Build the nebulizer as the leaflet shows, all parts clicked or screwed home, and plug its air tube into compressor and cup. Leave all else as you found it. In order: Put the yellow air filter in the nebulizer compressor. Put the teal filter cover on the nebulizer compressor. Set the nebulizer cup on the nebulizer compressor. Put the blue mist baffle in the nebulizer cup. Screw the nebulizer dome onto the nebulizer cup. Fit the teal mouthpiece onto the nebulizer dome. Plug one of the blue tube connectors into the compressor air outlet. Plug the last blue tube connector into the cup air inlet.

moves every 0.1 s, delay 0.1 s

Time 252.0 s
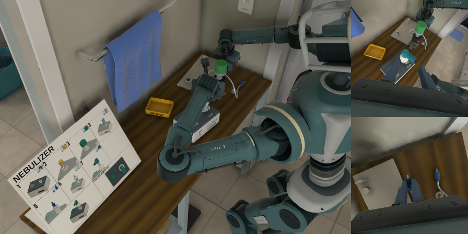C548 R563785591519595523579499439012e622715558 L533735500511574567599500483051e497703393

R495477502504489497500 L543503527497500500500e491489565
R494477502504488497500 L541508531497501501500e496492568
R493476501503488498500 L537513533497501500500e503496567
R494476502503489498500 L533517534497501500500
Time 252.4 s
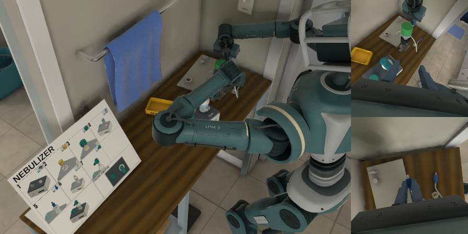C548 R560775592518593532588499453012e622709559 L551737513511577562598500482051e493698421

R494476502504489498500 L531520536497501500500
R494476502504488499500 L527523537497501501500
R494477501504488499500 L523526537497501501500
R493477502504489499500 L519528537497500500500e521511543
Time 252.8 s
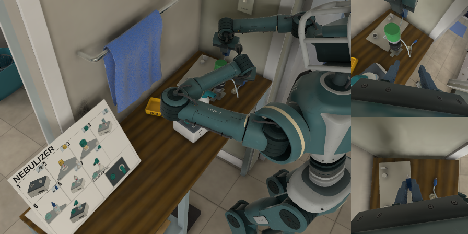C548 R557764593514591540595499469012e623703559 L564746529512580558598499481051e498700447

R492476502504489499500 L516530538497500500500
R493476501504488499500 L513532538498501501500
R494477501505488499500 L511533537498501501500
R493477501505489499500 L510533537497501500500
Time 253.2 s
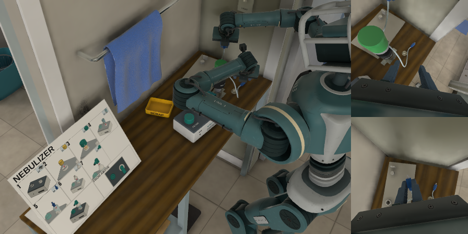C548 R554755593509588546599499484012e624697559 L570758543511583555598499481051e507706465

R493479501504490500500 L509533537497501500500
R494481501503491500500 L509531535498501501500
R496485501502493500500 L508525529498501501500
R497488501502495500500 L505519522
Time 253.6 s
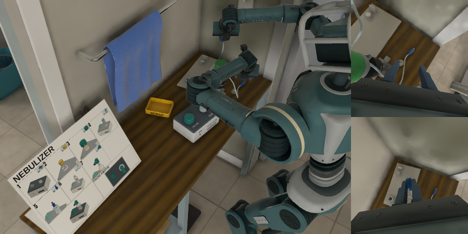C548 R551745594501585553600498501012e626692559 L576773561511585551598499479051e519714477

R498493500501497500500 L502511513
R498497500501498500500 L500505505
hold
hold
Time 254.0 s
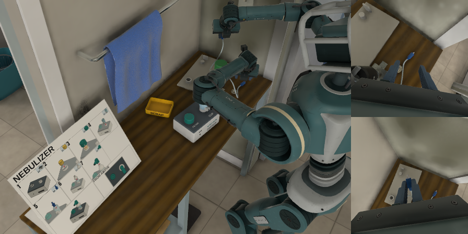C548 R551742594498584554600498506012e626691560 L577778566511586550598499479051e524717481

hold
L501506504
L502514509
L504523513499501500500
L505528516
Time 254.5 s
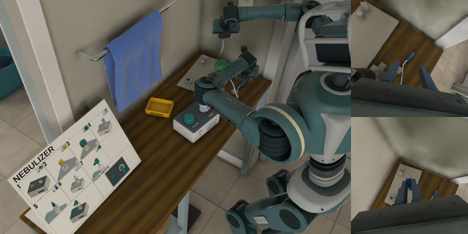C548 R551742594498584555600498506012e626691560 L577781568511586550598499479051e526719482

L505528516
L504525514
L503520512
L502515509
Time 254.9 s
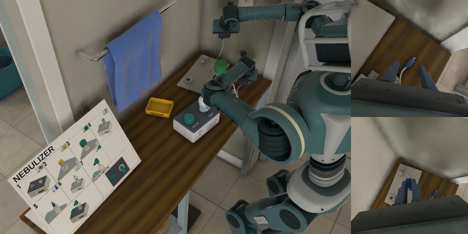C548 R551742594499584555600498505012e626691559 L579791574512586549598499478051e535726485

L501509505
hold
hold
hold
